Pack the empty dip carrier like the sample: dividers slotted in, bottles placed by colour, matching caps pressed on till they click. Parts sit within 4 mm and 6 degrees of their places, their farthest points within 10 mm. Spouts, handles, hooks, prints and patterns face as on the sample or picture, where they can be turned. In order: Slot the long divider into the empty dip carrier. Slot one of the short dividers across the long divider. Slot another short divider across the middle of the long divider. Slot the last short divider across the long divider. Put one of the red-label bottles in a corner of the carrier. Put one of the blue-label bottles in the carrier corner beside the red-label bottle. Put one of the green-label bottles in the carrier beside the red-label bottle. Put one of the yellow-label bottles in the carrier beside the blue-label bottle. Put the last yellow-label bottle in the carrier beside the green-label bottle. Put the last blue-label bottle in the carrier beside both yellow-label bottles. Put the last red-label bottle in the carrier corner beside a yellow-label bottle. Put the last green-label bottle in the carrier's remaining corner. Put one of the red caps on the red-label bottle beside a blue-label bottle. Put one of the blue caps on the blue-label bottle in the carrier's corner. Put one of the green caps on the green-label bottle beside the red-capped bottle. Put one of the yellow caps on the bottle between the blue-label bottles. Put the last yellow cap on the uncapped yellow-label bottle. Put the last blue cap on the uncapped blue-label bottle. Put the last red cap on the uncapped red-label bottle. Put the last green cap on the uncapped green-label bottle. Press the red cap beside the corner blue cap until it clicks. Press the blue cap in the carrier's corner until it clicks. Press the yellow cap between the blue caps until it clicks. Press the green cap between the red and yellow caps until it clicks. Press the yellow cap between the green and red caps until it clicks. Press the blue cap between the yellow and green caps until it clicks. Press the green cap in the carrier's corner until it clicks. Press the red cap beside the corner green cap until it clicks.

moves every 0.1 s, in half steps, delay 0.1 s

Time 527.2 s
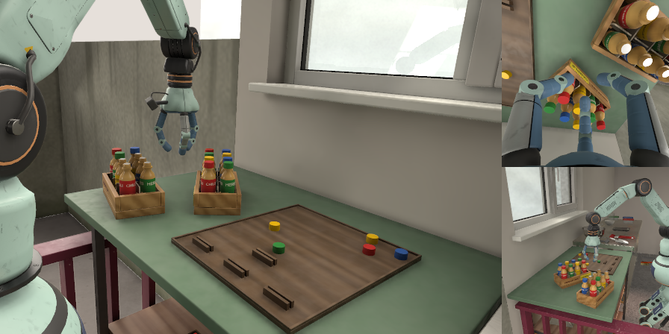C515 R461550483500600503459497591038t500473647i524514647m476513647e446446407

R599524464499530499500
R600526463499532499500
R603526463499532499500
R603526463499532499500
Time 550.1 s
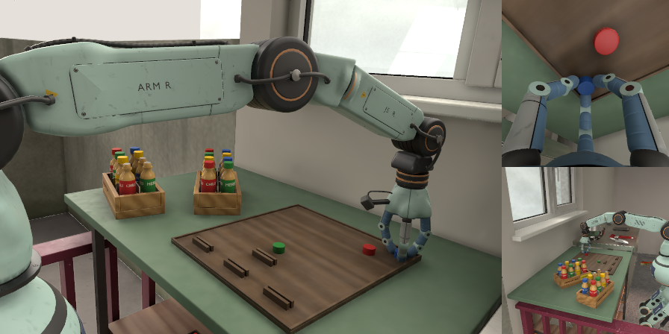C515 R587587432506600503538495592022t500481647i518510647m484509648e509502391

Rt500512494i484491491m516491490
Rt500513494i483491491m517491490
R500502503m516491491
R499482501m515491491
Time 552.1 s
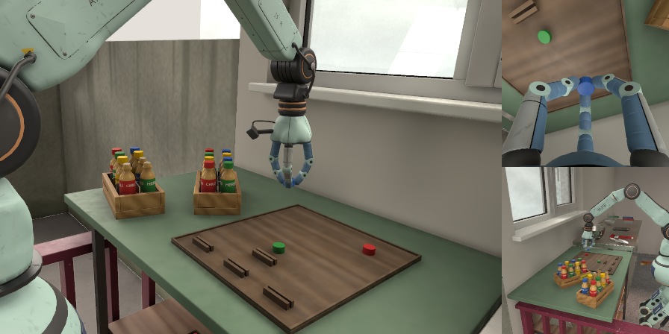C515 R524558458506600504521495598019t500482646i516509646m486508646e472451398

R402480538499492501500
R402480538499492501500
R400480540500492503500
R400482540501490501500
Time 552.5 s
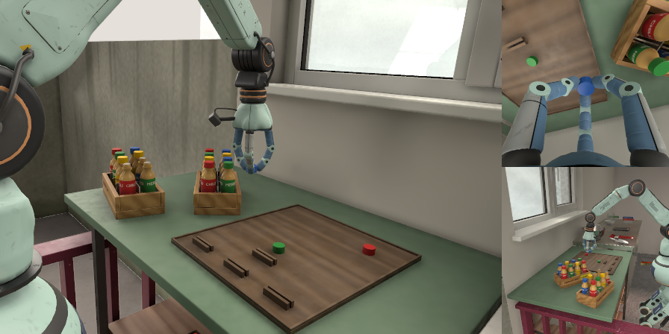C515 R502554466505600504516495599019t500482646i516509646m486508646e462446400

R400480540500490500500
R402482538499492501500
R400482540500492503500
R402482538501492501500
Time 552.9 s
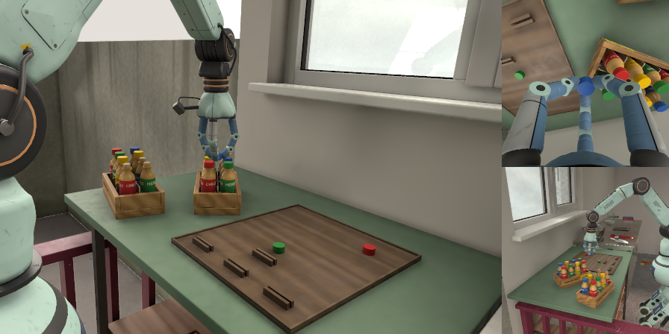C515 R480550475505600504509496599019t500482646i516509646m486508646e453444402

R400480540500492500500
R400480540499492501500
R400484540500492503500
R400490540501492501500
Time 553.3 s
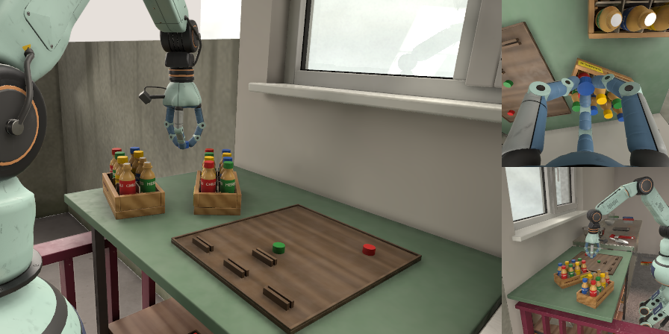C515 R459546484504600504503496600019t500482646i516509646m486508646e444444405

R402500538501492501500
R414518533500492500500
R432538528500494500500
R458548517
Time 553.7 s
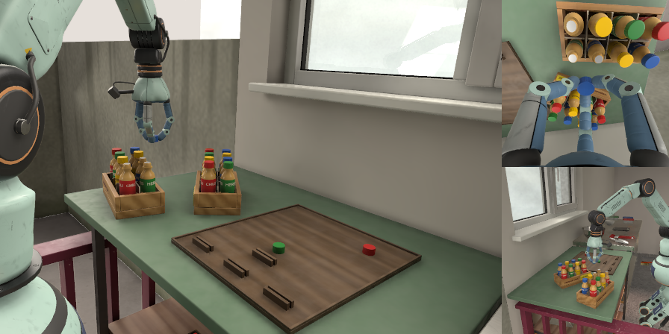C515 R438546492504600505497496600019t500482646i516509646m486508646e436448410

R483546507
R497528500
hold
hold
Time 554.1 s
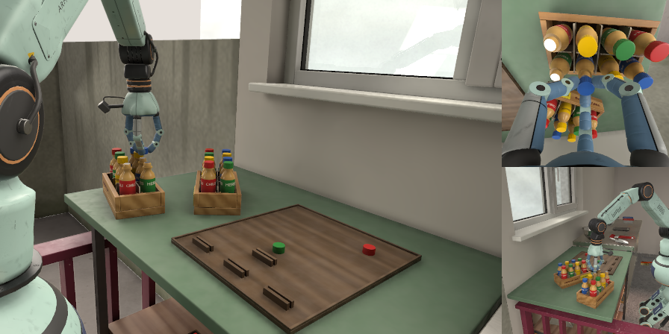C515 R432555494504600505496495600019t500482646i516509646m486508646e434452415

hold
R500506500500498503500
R500512500
R501514501499500501500
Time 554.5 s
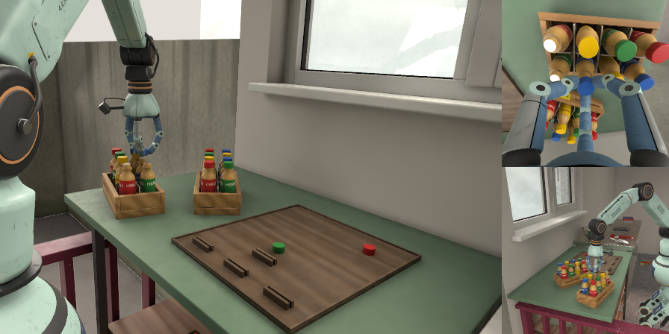C515 R432556494503600505495495600019t500482646i516509646m486508646e434452415

R500516500t500512494m515492492
R500514500
R500512500
R500508500
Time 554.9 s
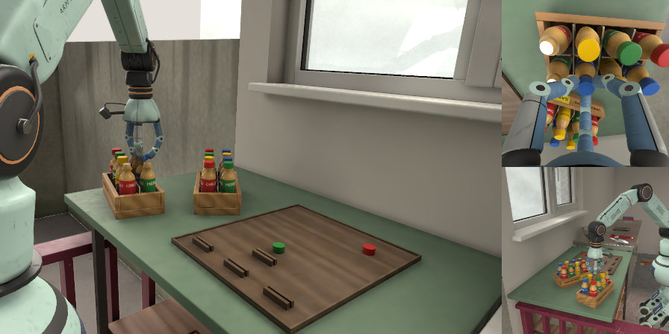C515 R433559494502600504496496600019t500482646i516509646m486508646e434454416

R500508500
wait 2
Rt500509496i488493494m511494494
R500504500t500503499i496497498m504498498
Rt500499500i501501500m499500500
Rt500497500i503502500m497501500
R500500500t500495500i504502500m496502500
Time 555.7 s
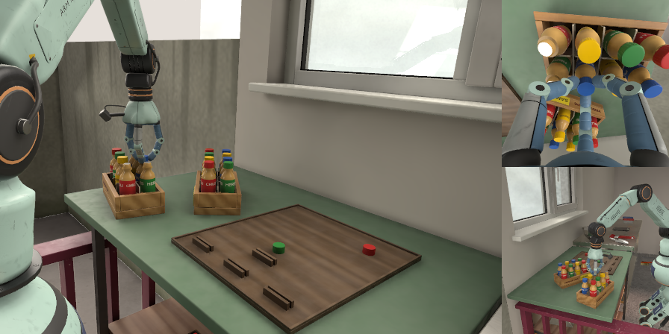C515 R433560494502600504496496600021t500482646i517510646m485509647e434454417

R500492500t500491500i507504500m491505500
R500476500t500493500i505503500
R503460500t500496500i503502500m495503500
R511446497
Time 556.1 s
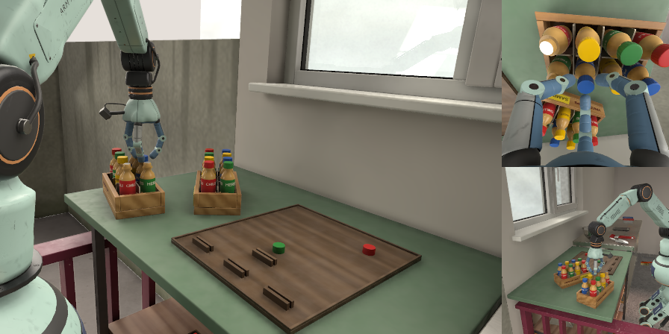C515 R433558494502600504496496600036t500474646i523513646m478513647e434453416

R528440490500502500500
R554452478500504500500
R577470467499504501500
R594488461499504501500
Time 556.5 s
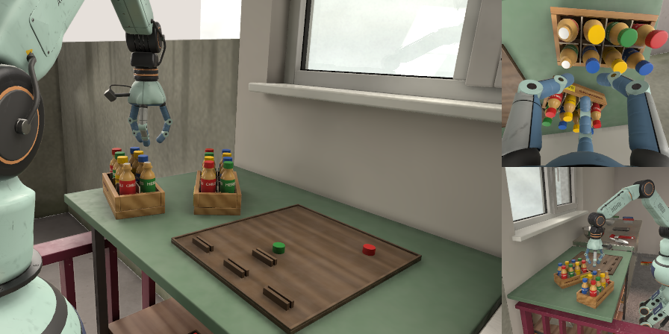C515 R439546492502600505497496600039t500473646i524514646m476514647e437448410

R601504459500506500500
R601514459499506499500
R598516459497506500500
R598518459499506501500
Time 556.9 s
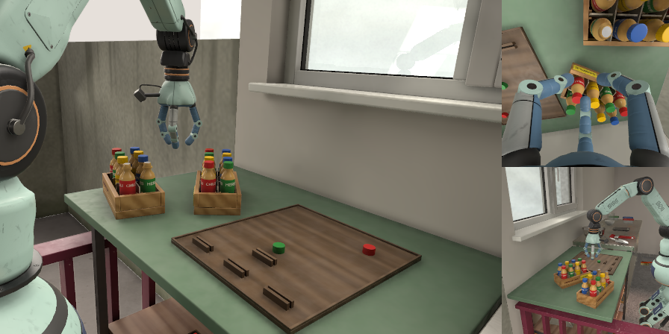C515 R460546483502600504501496600039t500473646i524514646m476514647e445444404

R600518460500506500500
R601518459499504499500
R598518459499504499500
R598518459499506499500
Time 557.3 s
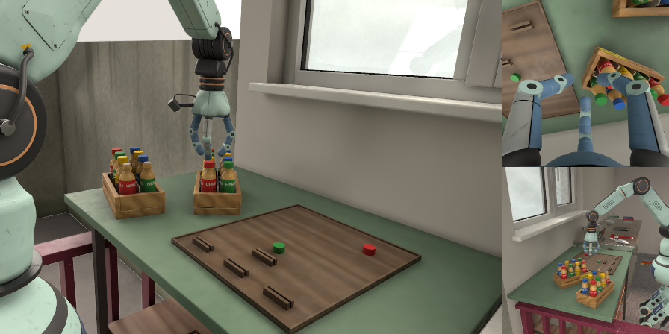C515 R482550474501600503505497600039t500473646i524514646m476514647e454444401

R601518459499506499500
R600518460500506500500
R598516459500506500500
R598516459497506500500
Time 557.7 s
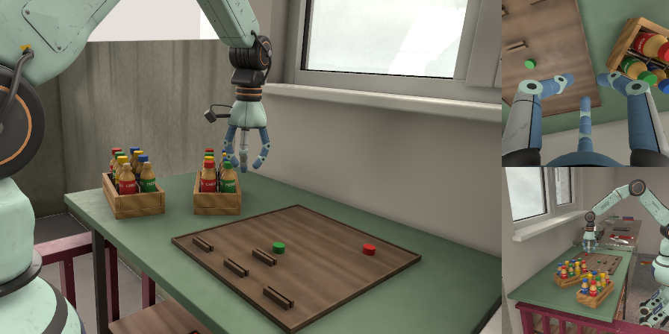C515 R503554464501600503509497600039t500473646i524514646m476514647e464447399

R600518460
R600520460499504499500
R601518459499506499500
R598516459500506500500
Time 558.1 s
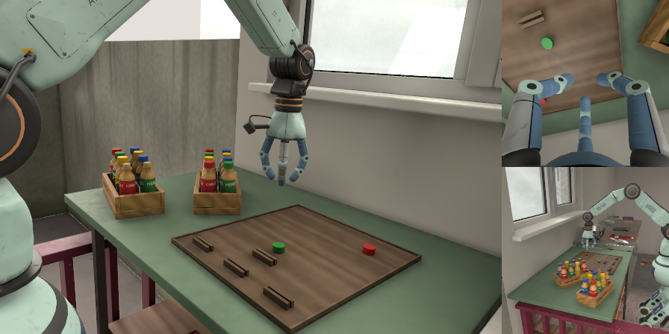C515 R528558454500600501513499599039t500473646i524514646m476514647e477455398

R600518457500506500500
R601520459499506499500
R600522460499506499500
R596530462
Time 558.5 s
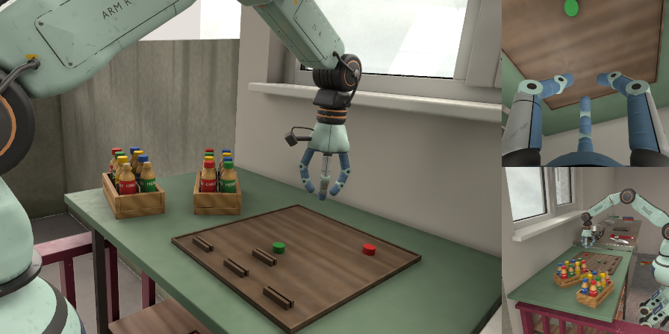C515 R547561446500600501517499599039t500473646i524514646m476514647e486462396

R590542462500504500500
R577562467499504499500
R559574475500504497500
R533570487
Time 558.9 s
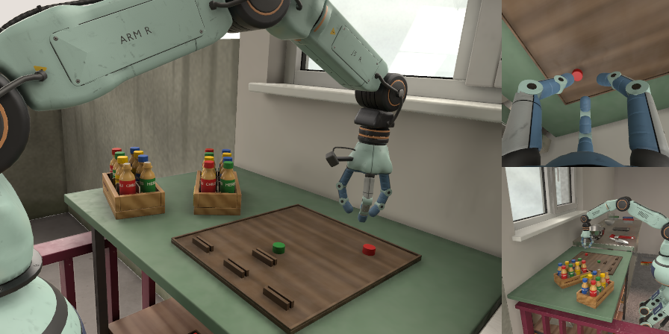C515 R568573437499600500520500598039t500473646i524514646m476514647e500480394

R512556495
R501530499
R500510500
hold
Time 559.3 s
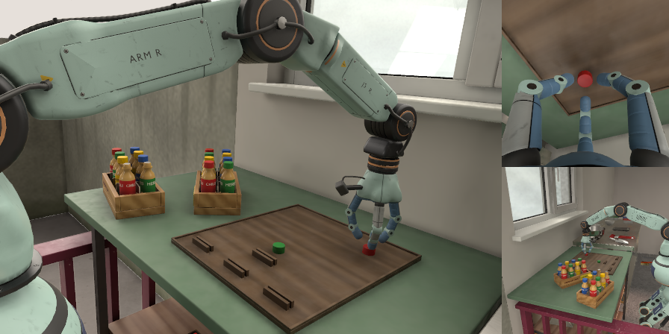C515 R571583436500600500521500598039t500473646i524514646m476514647e502485395

hold
R500514500500502500500t500504500i496498500m504498500
R499526499
R499526499t500504500m504498500
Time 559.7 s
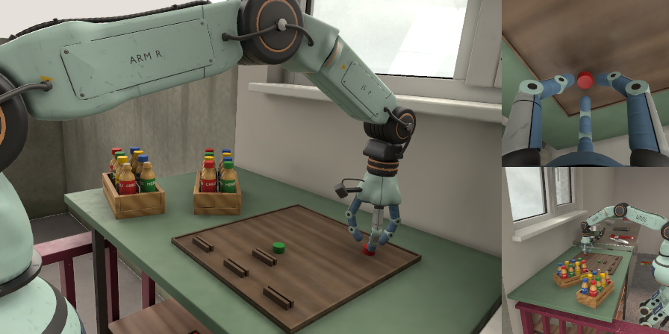C515 R571585436500600500522500598035t500474646i522513646m478513647e503486395

R500518500499500499500t500504500i496498500m504497500
R500510500t500504500i496498500m504497500
R500504500500500500500t500504500i496498500m504498500
Rt500504500i496498500m504498500
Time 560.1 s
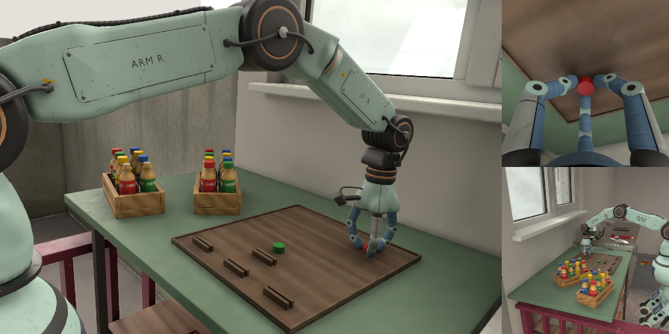C515 R571588436501600500522500598025t500479646i518511646m482510647e503488395

Rt500499500i501500500m505498500
Rt500502499i497498498m503498498
Rt500507497i491494495m509495495
Rt500512495i484491492m513492492
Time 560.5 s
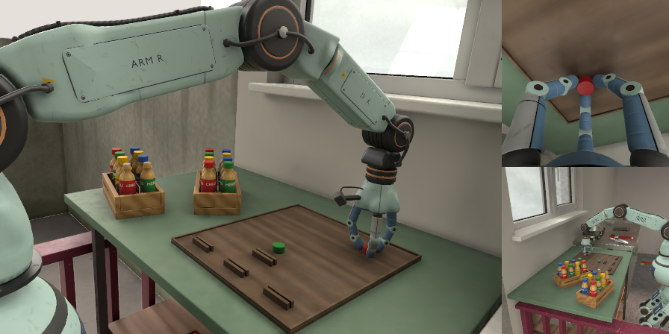C515 R571588436501600500522500598023t500480646i518510646m484509647e503488395

R500496500t500509496i488493495m510494495
R499478501
R495454503
R478432507500496500500
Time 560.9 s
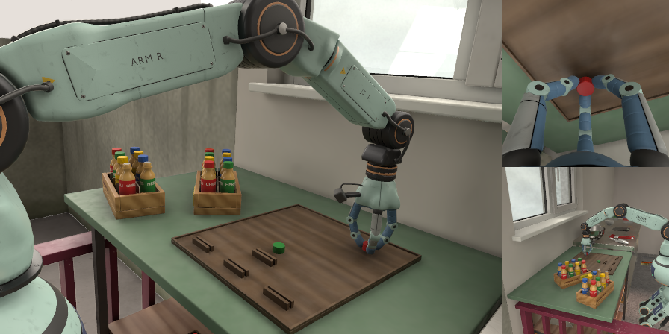C515 R570585436501600500522500598020t500481646i516510646m485508646e503487395

R457420512500492500500
R433428518500490500500
R418444523499488501500t500509496i489492494
R407460527499486501500i488492493m511494494
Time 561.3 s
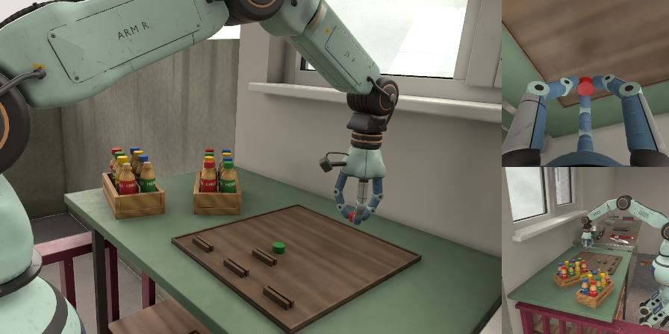C515 R559570439501600500516500599020t500481646i516510646m485508646e495472395

R401470527499484501500t500511495i486491492m513493493
R401476527499484501500
R400478529500484503500t500512495i485490492m514492493
R400480529500484503500
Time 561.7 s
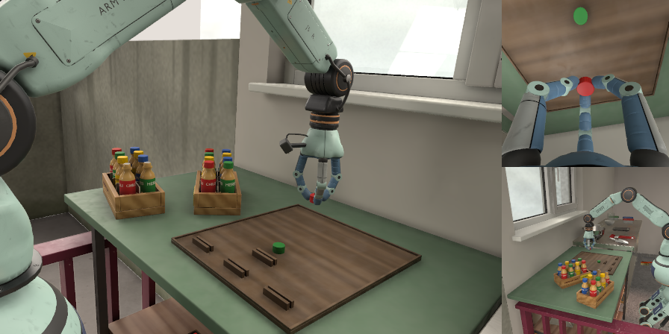C515 R538563445501600500504500600020t500481646i516510646m485508646e483458396

R400480529500484500500
R400478529500484500500
R400478529500484503500
R400478529500484503500
